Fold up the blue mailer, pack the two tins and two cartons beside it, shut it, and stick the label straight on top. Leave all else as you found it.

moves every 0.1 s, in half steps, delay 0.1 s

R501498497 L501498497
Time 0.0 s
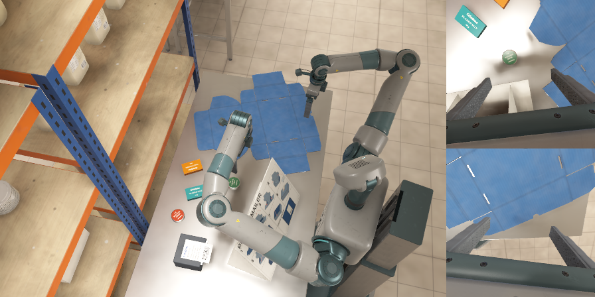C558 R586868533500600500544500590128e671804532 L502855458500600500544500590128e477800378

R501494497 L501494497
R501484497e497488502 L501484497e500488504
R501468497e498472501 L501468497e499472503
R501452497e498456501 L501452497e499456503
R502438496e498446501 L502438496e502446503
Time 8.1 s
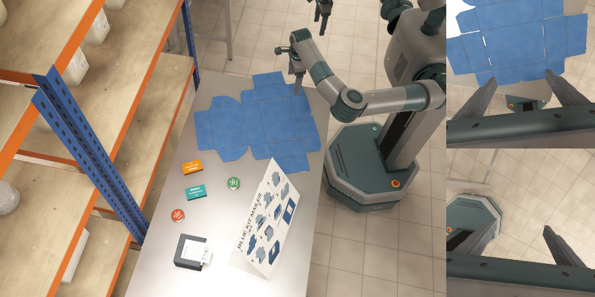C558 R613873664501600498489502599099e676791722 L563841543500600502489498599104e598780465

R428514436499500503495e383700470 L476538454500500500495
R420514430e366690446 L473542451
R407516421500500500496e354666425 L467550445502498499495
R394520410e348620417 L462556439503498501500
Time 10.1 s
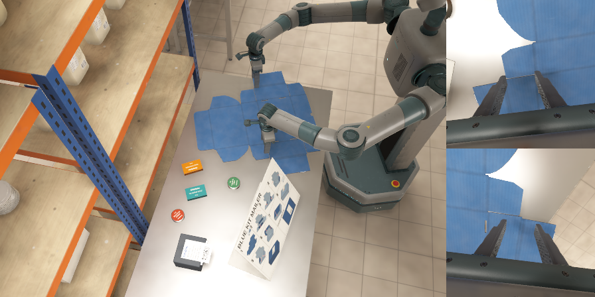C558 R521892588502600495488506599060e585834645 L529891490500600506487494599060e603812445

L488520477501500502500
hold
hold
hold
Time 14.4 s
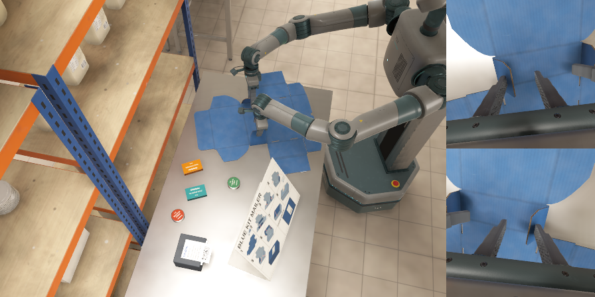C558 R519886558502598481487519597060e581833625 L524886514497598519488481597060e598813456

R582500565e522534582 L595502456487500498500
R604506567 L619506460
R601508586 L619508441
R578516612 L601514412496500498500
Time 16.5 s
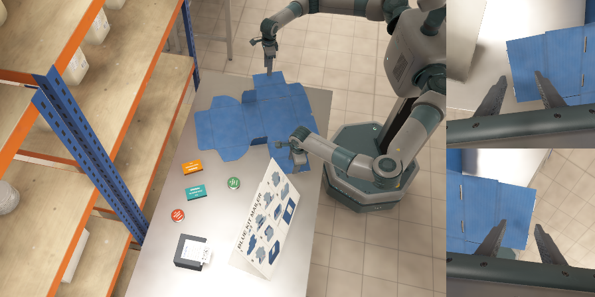C558 R543893611502599487487513598060e603840678 L561894468499600506488494599060e629811414

hold
hold
R502522499 L500520504
R503544493 L501542509497500499500
R504556491 L502554511
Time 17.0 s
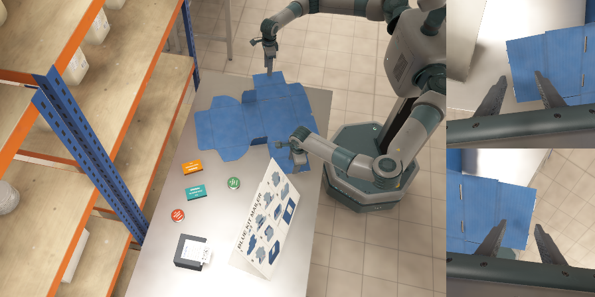C558 R543894611502599487487513598060e604840678 L561895468499600506488494599060e629811414

R503550489 L501550513
R503532486 L500532516500500500500
R505514481 L501512521
R504490484 L502490518
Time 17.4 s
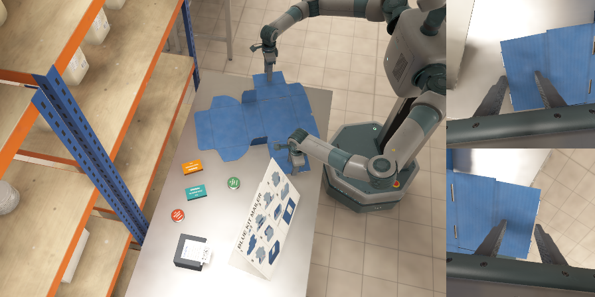C558 R544902609502599487487513598060e604844676 L561902470500600505487495599061e627815416

R503472489 L500476516503502501500
R503452486 L499454517507502500500
R506438480 L500436523510500501500
R507426465496500500500 L499424536515500502500
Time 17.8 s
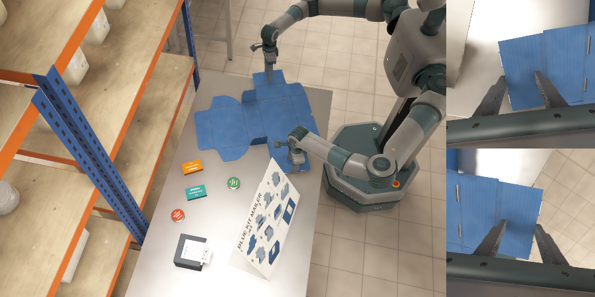C558 R544898608502599489488511599062e603843676 L560899471500600505488495599062e626814417

R508426451493500500500e475482475 L497422549518500503500
R510438435485500498500e479494473 L496434566525502503500
R511456418477498497500e484510470 L492452582528502504500
R513478403479498496500 L489478601524502504500
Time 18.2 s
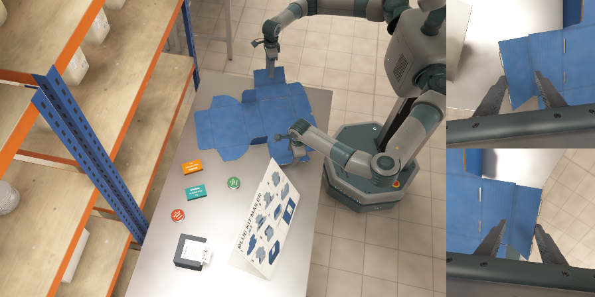C558 R545887601502599485488515598060e600839673 L560887478498599514488486598061e627810416

R515496395 L488496611515500502500
R515512395493500500500 L488512608e446512554
R514524405498500501500 L491524597503500501500e446510557
R513536422504500502500 L495536580496500500500
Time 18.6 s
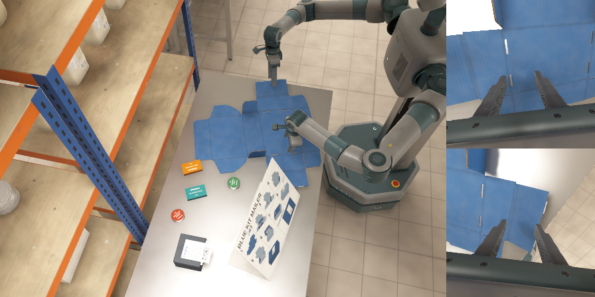C558 R547887585503598478488522597060e596842665 L557887495498598522488478597060e621811421

R509544438511500503500 L497544565488500500500
R508552455517500501500 L498552546483500499500
R506550471515500502500 L499552529485500498500
R504514491493500500500 L502514511507500500500
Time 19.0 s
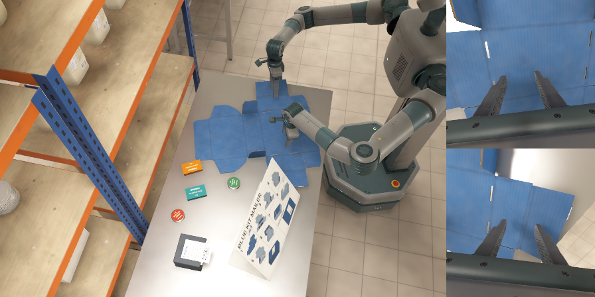C558 R548894574502599484488516598060e593845656 L556894506498599515488485598060e613813430

R500466512470500497500 L504464491531500505500
R497430542476500498500 L506430459525500506500
R495426569498500501500 L512426432503500501500
R490452600518500503500 L514452400480500498500
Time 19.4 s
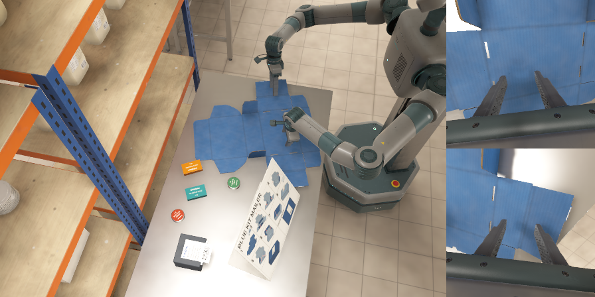C558 R548890577503597475488525596060e595846659 L557890503497597525488475596060e617815426

R486482623525500503475 L515482378474500495475
R488516611514500501500 L513516391485500498500
R492532580502500499460 L511534423497500499460e536514466
R497532542495500499465 L509532457505500501465e522512479
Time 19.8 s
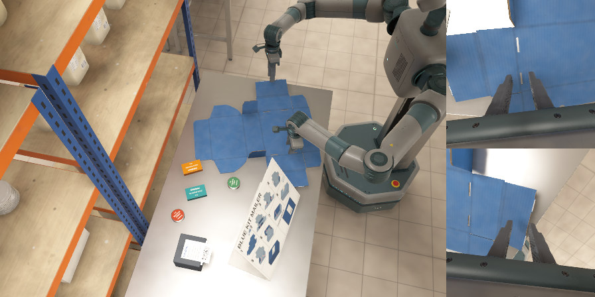C558 R545889596502599485487515598005e598840670 L559889484498599515488485598007e624811418

Le509506492
Re504512500
R503496501501500502500 L501496502498500501500
R504478495508500502500 L501478506492500498500
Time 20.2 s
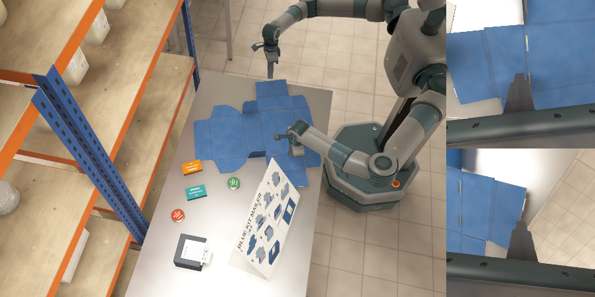C558 R545891598502598482487518598000e600841671 L559891482498599517488483598000e626811417

R504454488517500501500 L499454514483500499500
R505436474530500503500e449440447 L498436527472500496500
R506430464538500505500e434406430 L498430539462500495500
R507432454541500506500e430392416 L497432549459500494500
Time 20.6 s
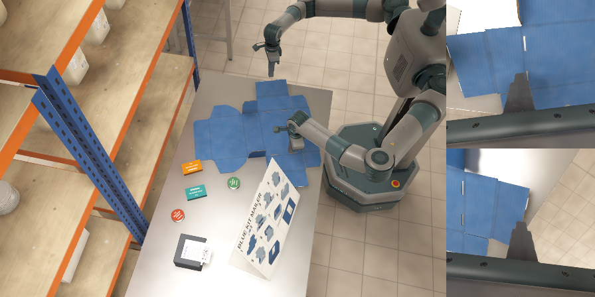C558 R545884595501600493487507599000e596838668 L559884484499600507488493599000e622808420

R507440454538500505500e438392414 L497440549460500496500
R508456463528500504500e456414431 L498456539470500497500
R505476481515500502540e476440461 L499476522485500498540
R502506511492500498540e507466526 L504506491507500500540
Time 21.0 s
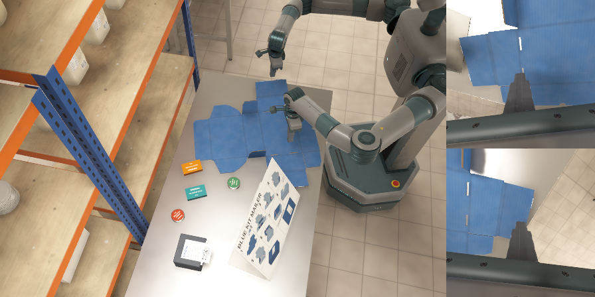C558 R546875588498599514487486598019e585818654 L558875492502599486488514598000e610798435

R504532537472500496540e535496580 L511530465528500504540
R531550554470502497500 L540550454528500504531
R566556554 L569554463520500502520
R598550541 L596548484
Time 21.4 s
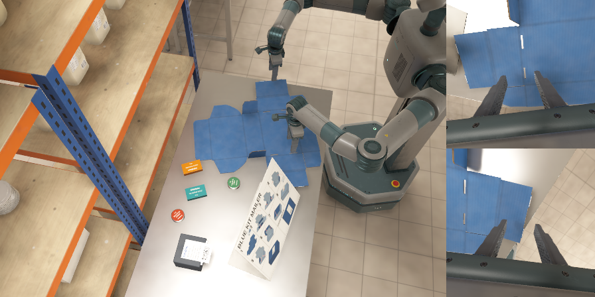C558 R548881593500600502488498599059e590818664 L561881487501600498488503599060e616802427

R615540531497500499500 L611538498503500501500
R623532517496500498500 L616530509e540514462
R626528503493498497500 L615528519502500499500e532512471
R619532479484500496500 L590534544507500500500
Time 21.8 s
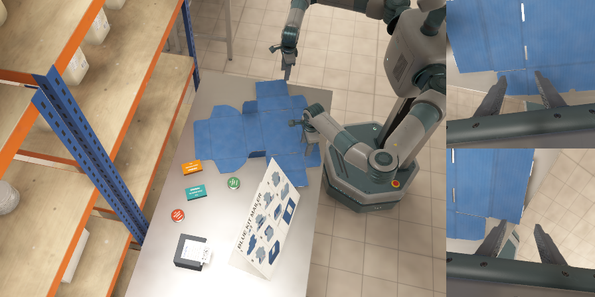C558 R566888598499600499488501599059e598823676 L578887486500600499488500599060e625807418

R607534460476500496500 L563542565512500500500
R573526462478500495500 L534534556512500500500
R539514476 L516520535
hold
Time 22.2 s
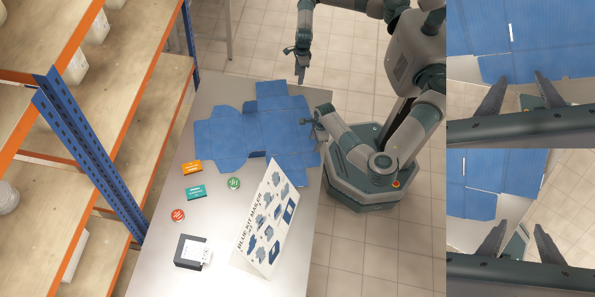C558 R582893593501599489488511599059e603828683 L588893495499600505488495599060e626810417

hold
L503498501
hold
L477498505
L434498510497502499500
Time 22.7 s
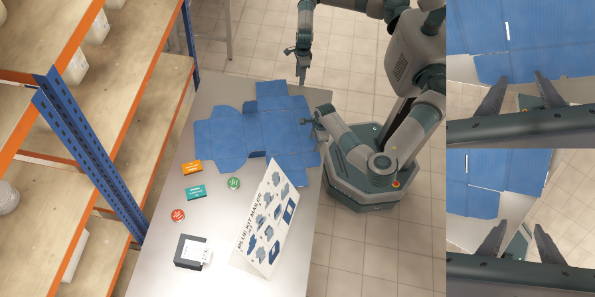C558 R583893593502599487488513598059e604829683 L589894496499600506488494599060e626811417

L393498516495504499500
L369498519493506500500
R492498502500500500506 L361498522493506500500e424492586
R479494504501502502500 L360498520492506502500
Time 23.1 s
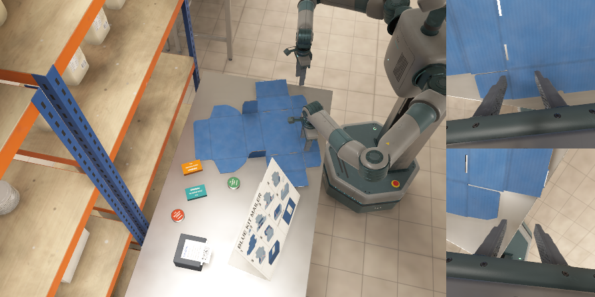C558 R583893593502599487488513598059e604829683 L575894498501600504490496599060e618811424

R463488504501502502505 L385512514494506501500
R454484505503502501500 L428536509
R449484505503502501505 L469550503
R449484505 L493548500
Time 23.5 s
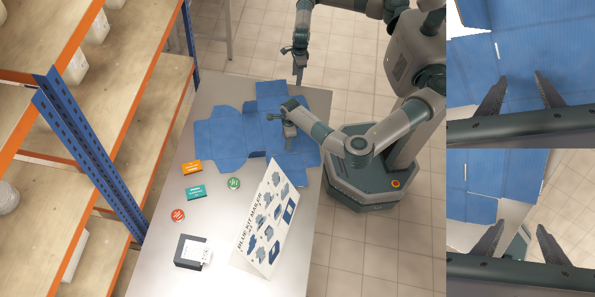C558 R578892593502599488488512599069e603828682 L555896500502600500493500600060e608812437

R449486505503502501505 L499532498
R450486507503502501500 L503516501499500503500
R450486507503502501505e484484482 L503506505
R450486507503502501500 L503504512
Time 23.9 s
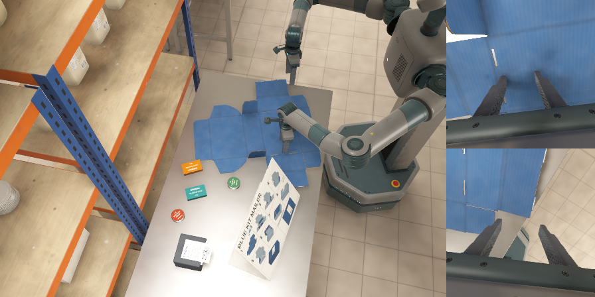C558 R569890594502599489489511599079e601827680 L553902500501600500493500600060e608815438

R449486505503504501505 L504504521
R449486505 L503504528
R448486506504504502504 L505504535
R449486508 L504504537
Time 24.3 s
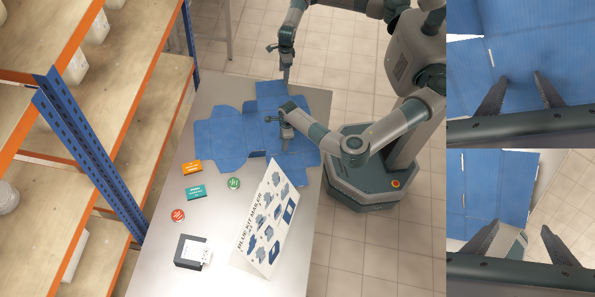C558 R561888595502600491491510599089e598824677 L553902503500600500493500600060e607815439

R449488508504502502505 L505504535
R448490506 L504504530
R454500505503502501500 L505506523
R467518504 L504508514
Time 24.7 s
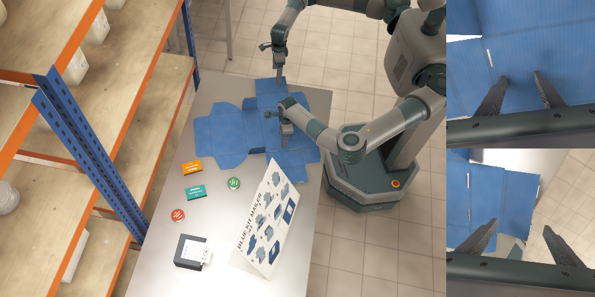C558 R552886597501600492492508599098e596823674 L554902509500600500493500600060e605815443

R480526503 L502510508
hold
hold
hold
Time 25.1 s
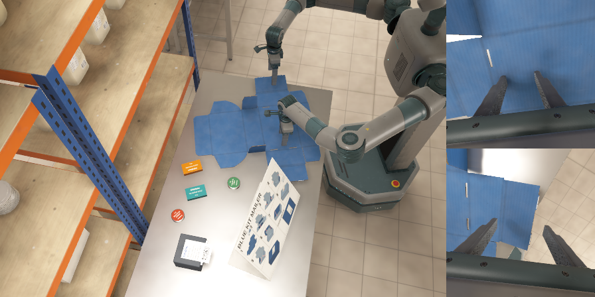C558 R547889597501600493493507599098e595824672 L554902510500600500493500600059e604815444

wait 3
R500500500
hold
hold
R495498489
R494502478
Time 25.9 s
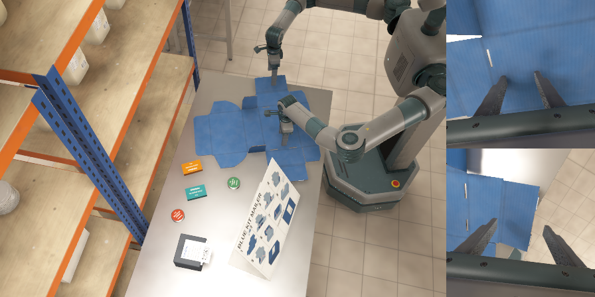C558 R547890597501600493493507599098e595824671 L554902510500600500493500600059e604816444

R494520475
R497540480
R501548486
R502542487
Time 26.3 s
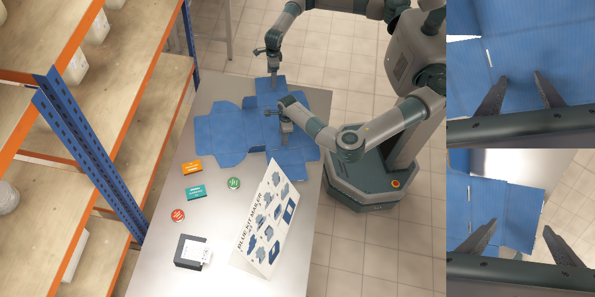C558 R546892594501600493493507600098e593826669 L554902510500600500493500600060e604816444

R502526487
R502512485
R501494483498498501500
R501480483497498502500
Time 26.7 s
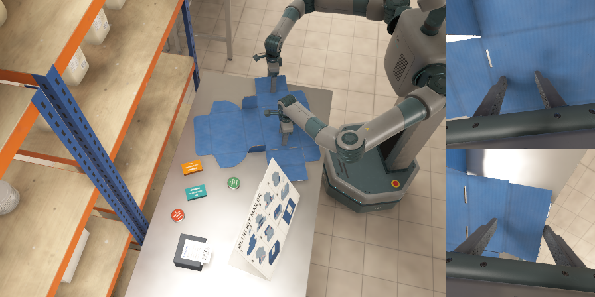C558 R546898592501600493493507600098e593829667 L554902510500600500493500600060e604816444

R502466480491500501500
R502456476488500500500
R504450467486500499500
R505446462483498499479
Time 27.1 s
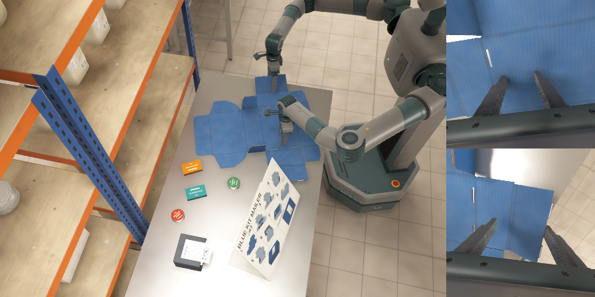C558 R546893589501599489493511599099e593827667 L554902510500600500493500600060e604816444

R506450459481500500500
R505460455481500500473
R505480443486500499500
R506500426
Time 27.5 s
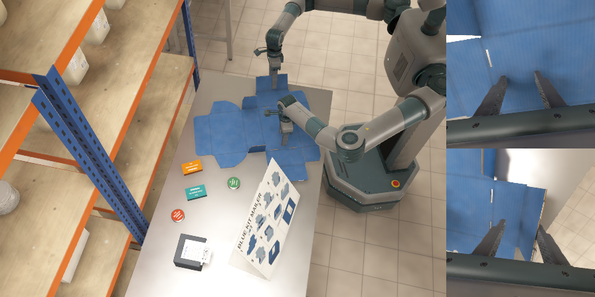C558 R547886583501598481493519598060e593826667 L554902510500600500493500600060e604816444

R506518414
R507528411500500500500
R508538420504500500500
R506546433510500501500
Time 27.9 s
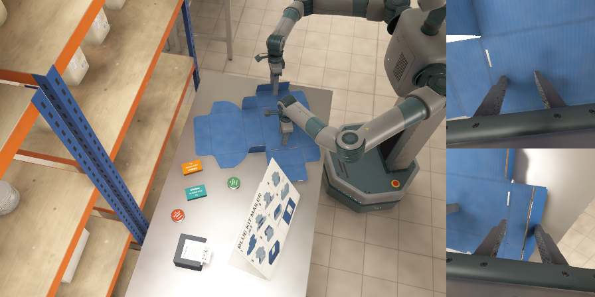C558 R548887571501598478493522597061e589828659 L554902510500600500493500600059e604816444

R506556452517500501500
R504556467515500502500
R503518489491500501500
R501468509468500498500
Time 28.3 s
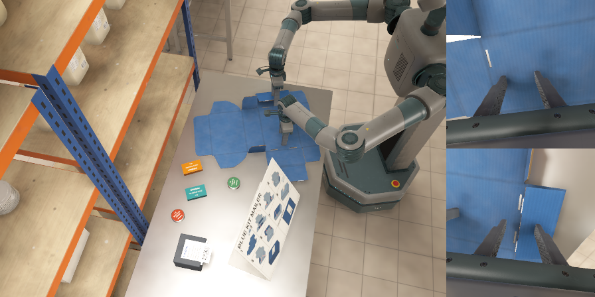C558 R548895562501599486493514599060e585830648 L554902510500600500493500600060e604815444

R497434542473500498500
R496430570497500499500
R493454603519500500500
R491482623527500502475
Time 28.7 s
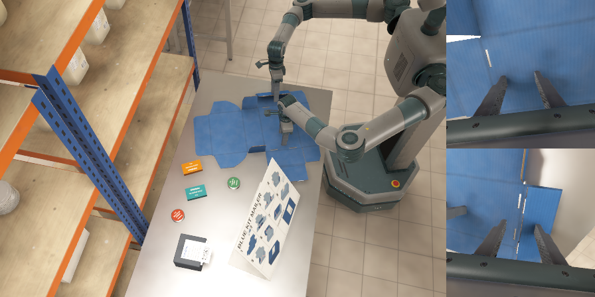C558 R548888569502597477492523597060e589828659 L554902510500600500493500600060e604816444

R492514610514500501500
R495534580503500501460
R498532543495500499465
hold
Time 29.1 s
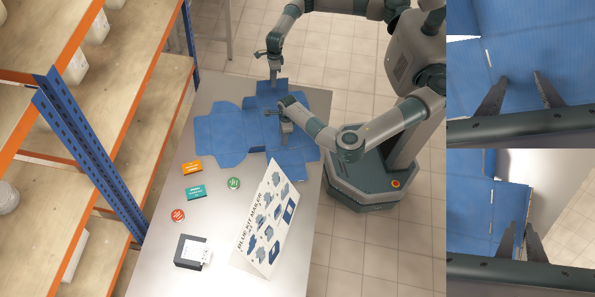C558 R547889584501599485492515599005e592826666 L554902510500600500493500600060e604816444

hold
R500512504504500500500
R502492499512500500500
R502470492520500502500
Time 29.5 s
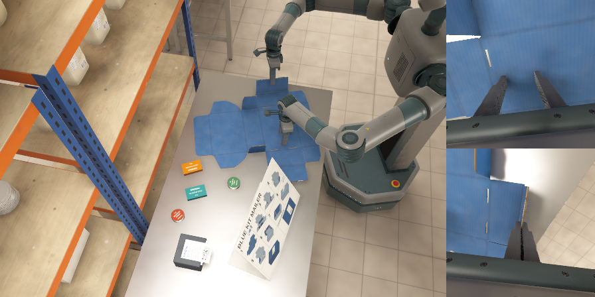C558 R546889586501598481492519598002e594828668 L554902511500600500493500600059e604816445

R503448477534500502500
R503430463542500503500
R506430452543500502500
R505438447537500503500e452438386
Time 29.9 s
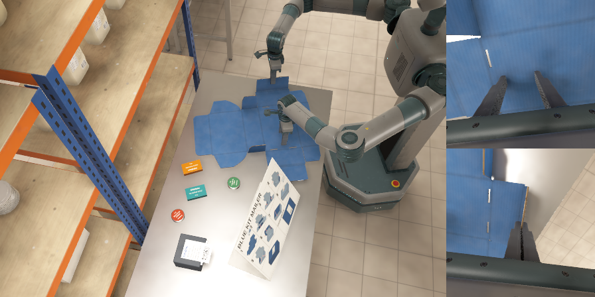C558 R546883583500600497492503600002e588821659 L553902511500600500493500600060e604816444

R506456459525500503500e468446417
R504476476512500500540e484466454
R501506509488500500540e509498530
R499524533468500498530
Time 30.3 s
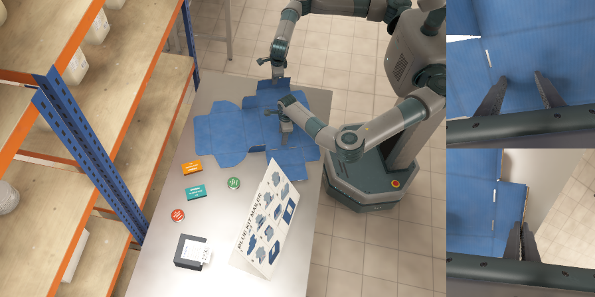C558 R547875577499599515493485599020e582812644 L553902511500600500493500600060e604816445

R498500539468500498500
R500464519
R505462469
R511490423 L504502495
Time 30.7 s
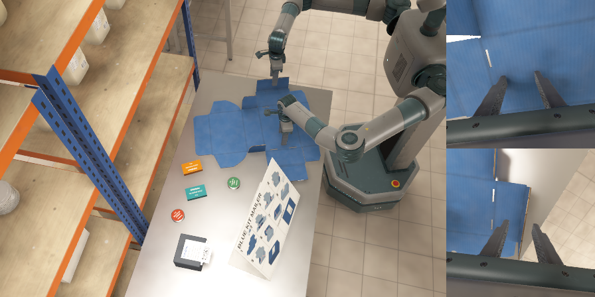C558 R547876581500600501492499600050e586814656 L553902511500600500493500600060e604816444

R515524395 L505460490
R516540387500500500505 L504418476500500500512
R516554392 L504404437503500501500e528448450
R517568401498500501508 L508428394504500500514e549462423
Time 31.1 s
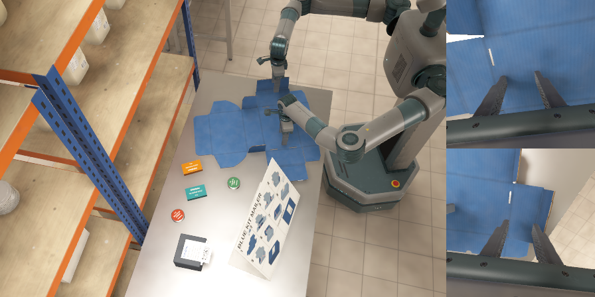C558 R548877567500600500492500600052e582815645 L554898509500600500493500600069e604814443

R514584412 L511462360504498500500e567478406
R510596424 L508482345507498500510
R505594450 L506488341
R503582475 L508494345507500500507
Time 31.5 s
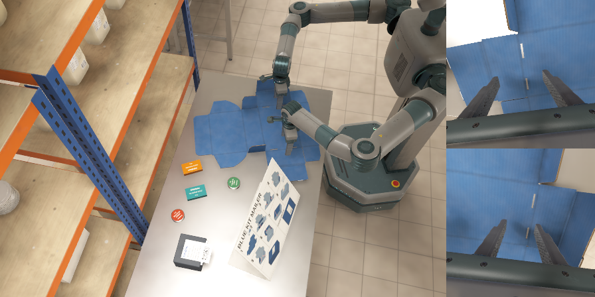C558 R550891551500600500492500600060e580824629 L555888487500600503493497600093e618808424

R503564493 L509514361
R503544501 L508536383504500500500
R501526502 L506536421
R499516503
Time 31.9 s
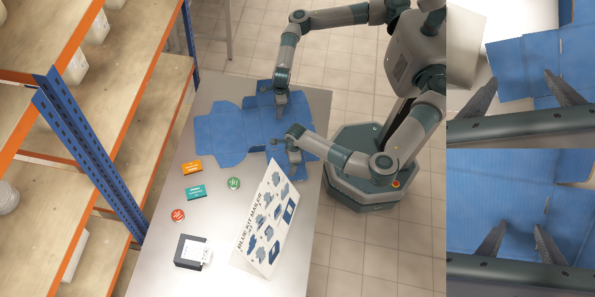C558 R551901548500600500492500600060e581828628 L556890466500600507493493600100e627810416

hold
R502510503500500500500
hold
hold
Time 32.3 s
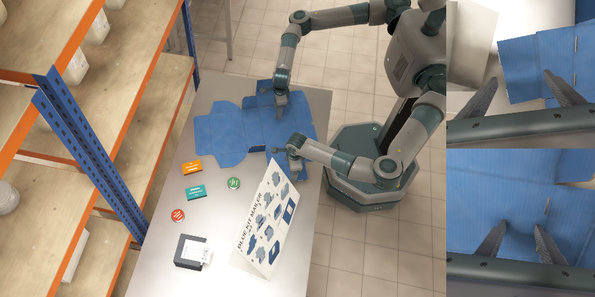C558 R551902548500600500492500600060e581829628 L556893461500600507493493599100e629811414

R501510502
hold
L501498502
hold
L499500503
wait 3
L499520505
